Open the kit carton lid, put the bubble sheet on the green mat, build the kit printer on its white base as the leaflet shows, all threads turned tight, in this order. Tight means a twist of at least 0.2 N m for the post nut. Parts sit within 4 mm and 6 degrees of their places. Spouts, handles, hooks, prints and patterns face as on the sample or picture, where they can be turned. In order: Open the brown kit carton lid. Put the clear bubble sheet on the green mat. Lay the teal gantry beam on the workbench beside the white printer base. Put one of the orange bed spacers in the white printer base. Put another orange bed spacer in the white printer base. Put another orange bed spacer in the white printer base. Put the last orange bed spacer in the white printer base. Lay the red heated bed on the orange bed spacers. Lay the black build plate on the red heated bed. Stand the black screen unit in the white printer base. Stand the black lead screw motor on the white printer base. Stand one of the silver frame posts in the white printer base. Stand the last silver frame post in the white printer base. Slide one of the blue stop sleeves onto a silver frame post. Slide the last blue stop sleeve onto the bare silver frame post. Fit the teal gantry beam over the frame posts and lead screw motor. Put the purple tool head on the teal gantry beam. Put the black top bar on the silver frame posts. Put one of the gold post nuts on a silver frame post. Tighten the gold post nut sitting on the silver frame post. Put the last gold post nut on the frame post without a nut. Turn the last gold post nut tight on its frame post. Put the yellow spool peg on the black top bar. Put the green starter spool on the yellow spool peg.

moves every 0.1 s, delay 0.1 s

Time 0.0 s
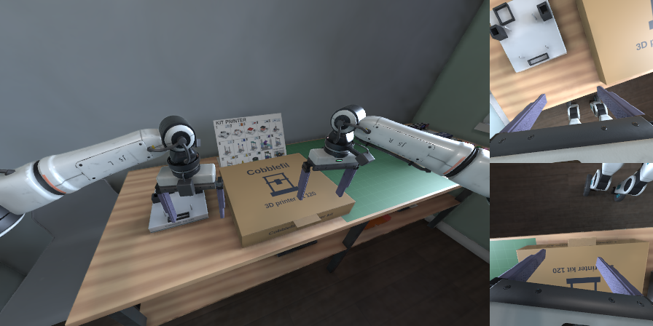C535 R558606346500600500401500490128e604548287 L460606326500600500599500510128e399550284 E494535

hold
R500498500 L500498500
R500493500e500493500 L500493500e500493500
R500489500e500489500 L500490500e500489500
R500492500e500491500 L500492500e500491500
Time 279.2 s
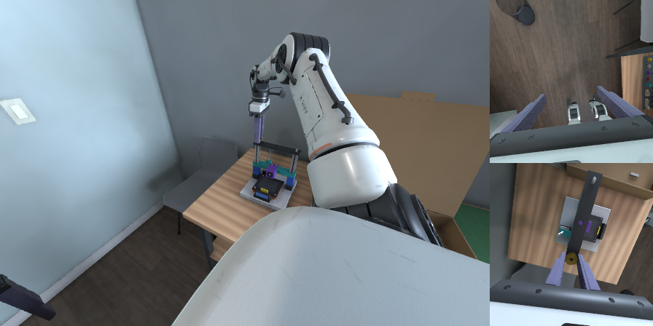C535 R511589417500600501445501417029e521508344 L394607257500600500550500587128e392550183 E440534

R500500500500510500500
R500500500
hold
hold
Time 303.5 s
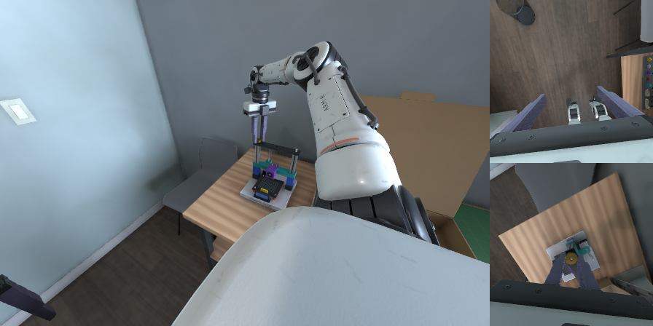C535 R511590417500600500594500535029e534513347 L394607257500600500550500587128e392550182 E440534

hold
hold
hold
R502500500500521500500
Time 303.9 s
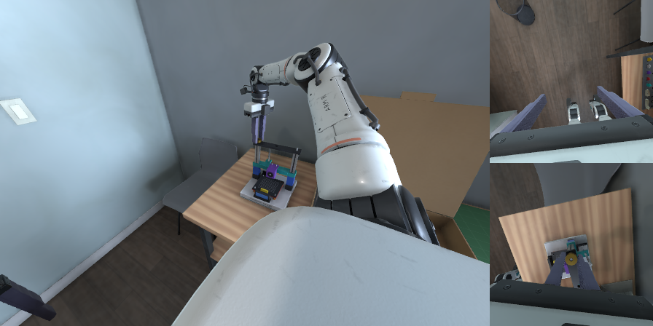C535 R510590417500600500575500566029e535514347 L394607257500600500550500587128e392550182 E440534

R503501500500542500500
R502501500500549500500
R501501501500550500500
R501500501500550499500
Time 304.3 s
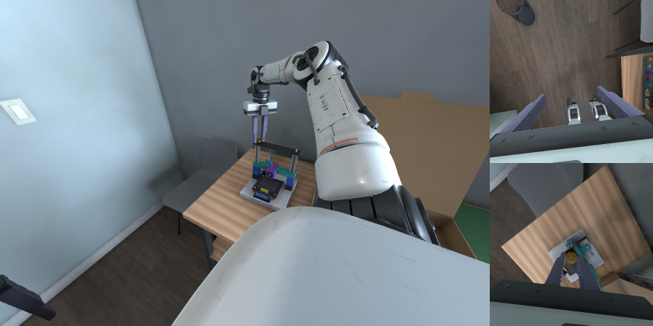C535 R511590417500600500599500513028e533513347 L394607257500600500550500587128e392550183 E440534

R500500500500494500500
hold
hold
hold
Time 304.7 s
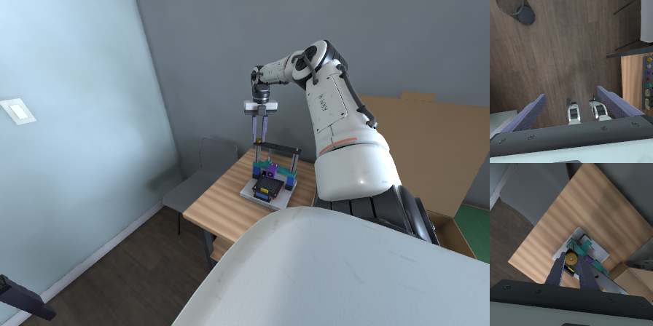C535 R510590417499600500600501509028e534513346 L394607257500600500550500587128e392550182 E440534

hold
R501501500500522499500
R501501500500544499500
R501501499500553499500
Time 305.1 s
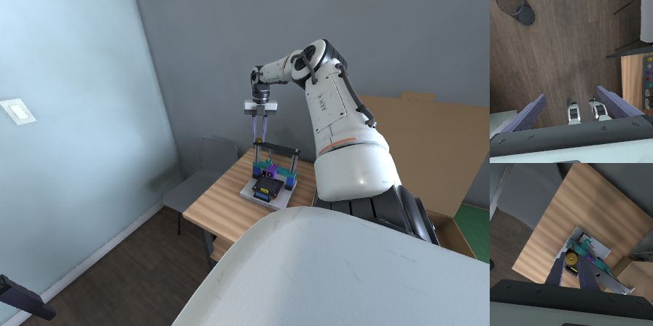C535 R511590417500600500599500486030e533512346 L394607257500600500550500587128e392550182 E440534

R501501500500551499500
R501500501500538499500
R501500500500525500500
R500500499500492500500
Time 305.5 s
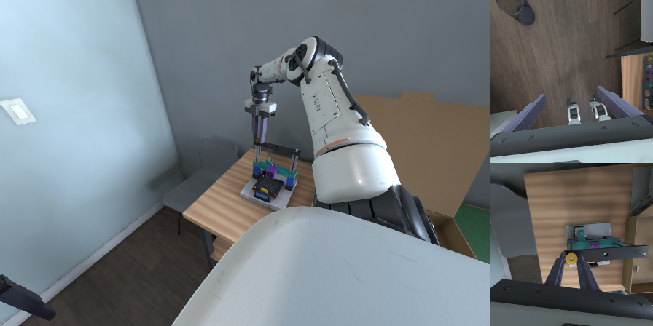C535 R511590417500600500572500430029e530511346 L394607257500600500550500587128e392550182 E440534

hold
R500500500
hold
hold
R500500500500519500500
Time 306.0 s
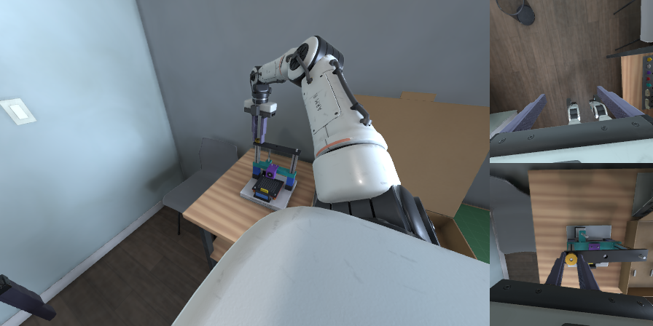C535 R511590417500600500579500438028e531511346 L394607257500600500550500587128e392550182 E440534

R500499500500537500500
R500500500500497500500
hold
R500500500500491500500
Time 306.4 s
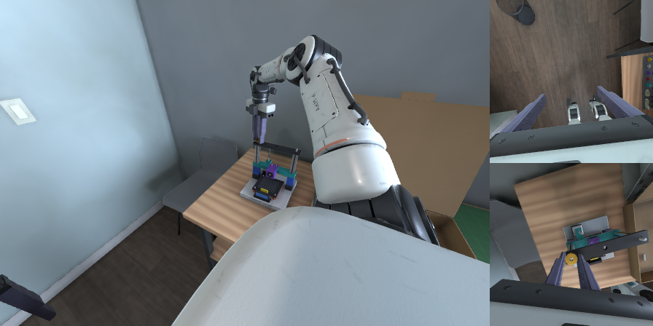C535 R511590417500600500573500431029e530511346 L394607257500600500550500587128e392550182 E440534

R500500500
hold
R500500500500501500500
R500500500500518500500
R500499500500539500500
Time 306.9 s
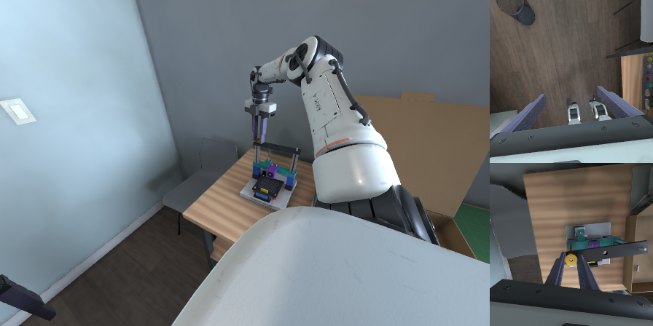C535 R511590417500600500573500432029e530511346 L394607257500600500550500587128e392550182 E440534

R500499500500550500500
R500499500500551500500
R500500500500540500500
R500500500500527500500
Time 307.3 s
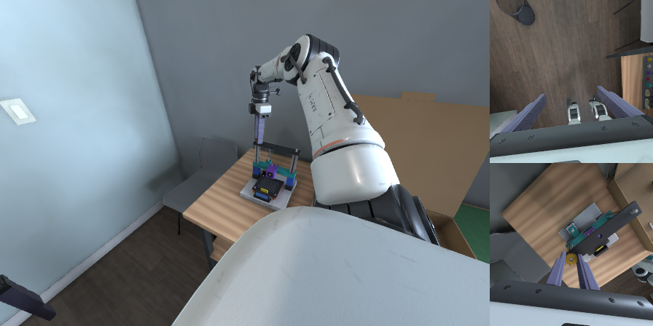C535 R511590417500600500516500401028e527510345 L394607257500600500550500587128e392550182 E440534

R500500500500493500500
hold
hold
hold
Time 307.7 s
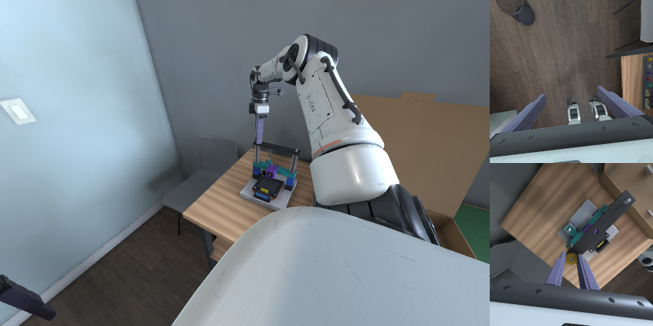C535 R510590417500600500510500400028e527510345 L394607257500600500550500587128e392550182 E440534

hold
R501500500500516500500
R501500500500532500500
R500500500500538500500
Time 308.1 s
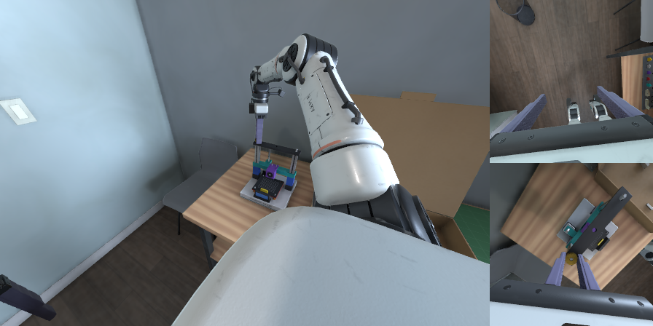C535 R511590417500600500495500400029e527510345 L394607257500600500550500587128e392550182 E440534

R500500500500487500500
hold
hold
hold
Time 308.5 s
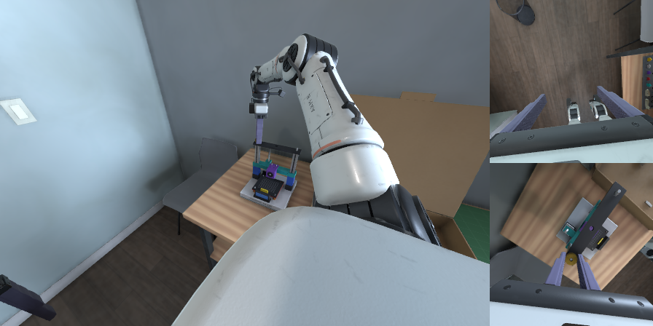C535 R511590417500600500498500400029e527510345 L394607257500600500550500587128e392550182 E440534

hold
R499500500500520500500
R499500501501541500500
R499500500501549499500
R500500500500546500510
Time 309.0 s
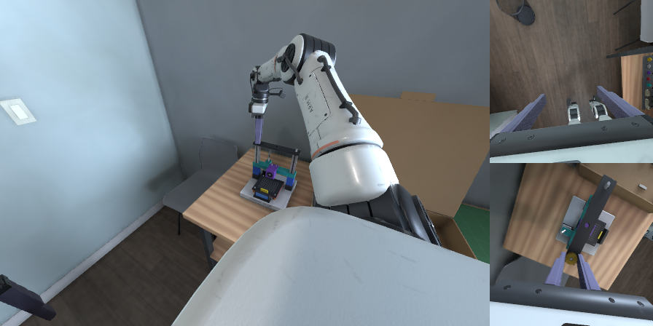C535 R510590417500600500469500405029e525509345 L394607257500600500550500587128e392550182 E440534

R500500500500528500510
hold
R500500500500496500500
hold
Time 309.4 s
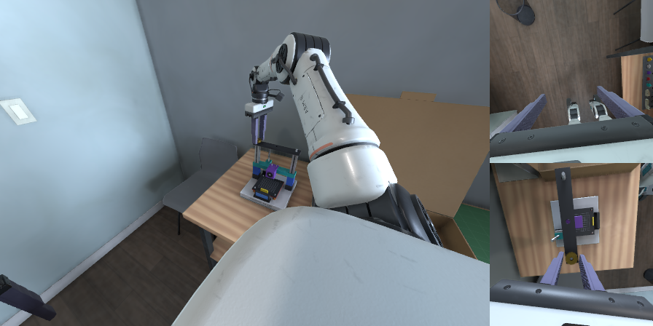C535 R510590417500600501432501427039e523508344 L394607257500600500550500587128e392550182 E440534

hold
hold
hold
R501500500500481500500
R501500500499461500500
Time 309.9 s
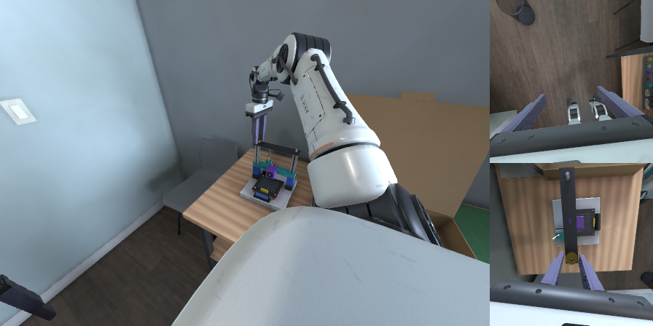C535 R510590418500600501435501424038e523508344 L394607257500600500550500587128e392550182 E440534

R501500499499453500500
R500500500500450500500
R500500500500448500500
R500500500500448500500
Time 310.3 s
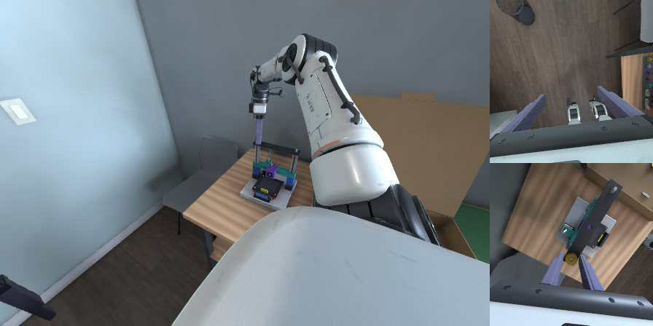C535 R511590417500600500497500400038e527510345 L394607257500600500550500587128e392550182 E440534

R500500500500448500500
R499500500500448500500
R500500500500448500500
R500500500500448500500
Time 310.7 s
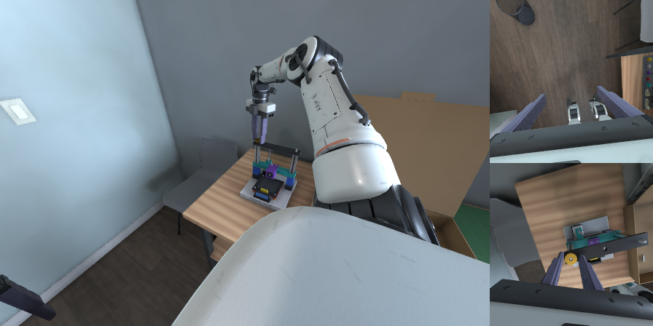C535 R511590417500600500570500428038e531511346 L394607257500600500550500587128e392550182 E440534

R500500500500448500500
R500500500500448500500
R500500500500448500500
R500500500500448500500
